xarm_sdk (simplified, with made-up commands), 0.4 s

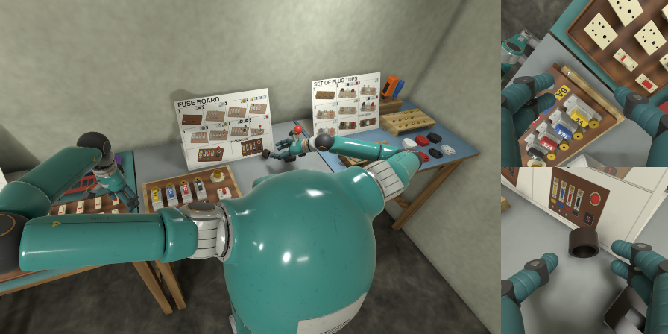R 475 -193 64, 61 53 -59, 66 -75 0, 55, tips 0 -36 146, 12 36 147, -12 35 147. L 300 440 172, 1 0 -100, 75 66 1, 61, tips 0 40 145, 12 -39 146, -12 -38 146. Base. Camera -278 267 856, 63 -28 -72, -35 -93 6
right.set_servo_cartesian([474.6, -193.2, 63.8, 179.7, -53.6, 41.5])
right.set_gripper_position(369)
right.move_thumb(0.0, -36.3, 145.8)
right.move_index(11.5, 35.6, 146.8)
right.move_middle(-11.5, 35.4, 146.9)
left.set_servo_cartesian([300.0, 440.0, 171.6, 179.6, 0.1, 131.2])
left.set_gripper_position(414)
left.move_thumb(0.0, 40.0, 145.1)
left.move_index(11.5, -38.8, 146.3)
left.move_middle(-11.5, -38.2, 146.1)
base.move(0.0, 0.0, 0.0)

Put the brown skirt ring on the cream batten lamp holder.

right.set_servo_cartesian([478.1, -189.7, 58.0, 179.6, -53.5, 41.5])
right.set_gripper_position(350)
right.move_thumb(0.0, -35.3, 145.8)
right.move_index(11.5, 33.5, 146.8)
right.move_middle(-11.5, 34.2, 146.9)
left.set_servo_cartesian([300.3, 439.7, 171.8, 179.6, 0.1, 131.2])
left.set_gripper_position(419)
left.move_thumb(0.0, 40.8, 145.1)
left.move_index(11.5, -39.1, 146.3)
left.move_middle(-11.5, -38.3, 146.1)
